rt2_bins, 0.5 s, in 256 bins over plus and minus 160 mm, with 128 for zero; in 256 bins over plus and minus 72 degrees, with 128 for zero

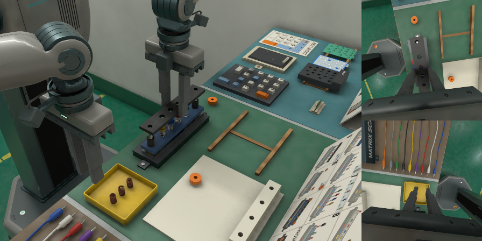R 498 -273 111, 0 0 -100, -100 4 0, 28. L 509 -2 103, 0 0 -100, 100 -5 0, 40. Base. Camera 904 -568 622, -43 65 -63, 83 56 0

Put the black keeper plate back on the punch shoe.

0 128 128 128 128 128 128 200 128 128 113 128 128 128 197 128 128 128
